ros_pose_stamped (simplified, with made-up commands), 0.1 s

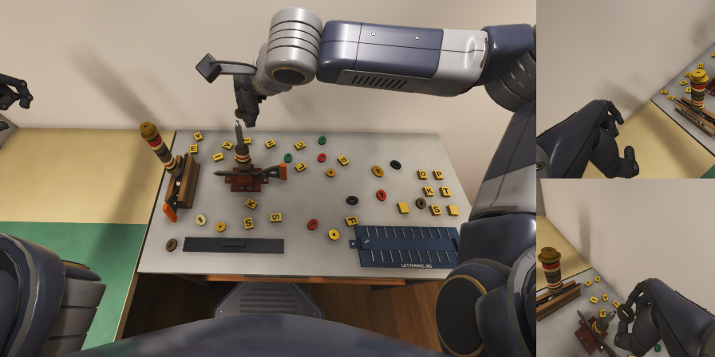R 472 62 1043, -6 16 -98, 94 34 0, 13, tips 17 27 107, 17 65 108, 6 45 63, -10 43 56, -22 42 51. L 419 499 1079, -1 -9 -100, -98 18 0, 26, tips 16 -19 107, 16 -75 108, 6 -44 74, -10 -40 66, -21 -39 59. Base. Head 1 60. Camera 100 3 1413, 50 1 -87, 2 -100 0
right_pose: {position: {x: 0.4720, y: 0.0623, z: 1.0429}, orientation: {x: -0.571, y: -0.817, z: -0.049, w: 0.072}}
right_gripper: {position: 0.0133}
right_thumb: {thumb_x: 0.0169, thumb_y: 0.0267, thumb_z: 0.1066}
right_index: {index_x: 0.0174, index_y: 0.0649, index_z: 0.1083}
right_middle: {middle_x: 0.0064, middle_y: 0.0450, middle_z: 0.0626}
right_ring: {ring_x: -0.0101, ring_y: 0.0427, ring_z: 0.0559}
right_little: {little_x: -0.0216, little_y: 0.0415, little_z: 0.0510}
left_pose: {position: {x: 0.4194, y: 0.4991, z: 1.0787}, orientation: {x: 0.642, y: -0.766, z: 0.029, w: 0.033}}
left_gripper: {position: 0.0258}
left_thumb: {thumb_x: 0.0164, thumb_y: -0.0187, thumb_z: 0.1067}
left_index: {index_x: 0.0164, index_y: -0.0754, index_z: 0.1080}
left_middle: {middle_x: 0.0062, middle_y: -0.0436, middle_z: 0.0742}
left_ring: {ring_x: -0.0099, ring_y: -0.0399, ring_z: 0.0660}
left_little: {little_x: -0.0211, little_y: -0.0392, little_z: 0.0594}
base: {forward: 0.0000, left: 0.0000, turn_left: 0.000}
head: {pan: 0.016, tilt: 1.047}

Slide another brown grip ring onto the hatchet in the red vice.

right_pose: {position: {x: 0.4705, y: 0.0697, z: 1.0403}, orientation: {x: -0.571, y: -0.817, z: -0.049, w: 0.072}}
right_gripper: {position: 0.0000}
right_thumb: {thumb_x: 0.0166, thumb_y: 0.0290, thumb_z: 0.1048}
right_index: {index_x: 0.0185, index_y: 0.0581, index_z: 0.1054}
right_middle: {middle_x: 0.0065, middle_y: 0.0448, middle_z: 0.0632}
right_ring: {ring_x: -0.0103, ring_y: 0.0430, ring_z: 0.0555}
right_little: {little_x: -0.0212, little_y: 0.0415, little_z: 0.0510}
left_pose: {position: {x: 0.4194, y: 0.4991, z: 1.0786}, orientation: {x: 0.642, y: -0.766, z: 0.029, w: 0.033}}
left_gripper: {position: 0.0254}
left_thumb: {thumb_x: 0.0162, thumb_y: -0.0191, thumb_z: 0.1075}
left_index: {index_x: 0.0168, index_y: -0.0754, index_z: 0.1081}
left_middle: {middle_x: 0.0062, middle_y: -0.0437, middle_z: 0.0739}
left_ring: {ring_x: -0.0099, ring_y: -0.0398, ring_z: 0.0660}
left_little: {little_x: -0.0208, little_y: -0.0393, little_z: 0.0594}
base: {forward: 0.0000, left: 0.0001, turn_left: 0.000}
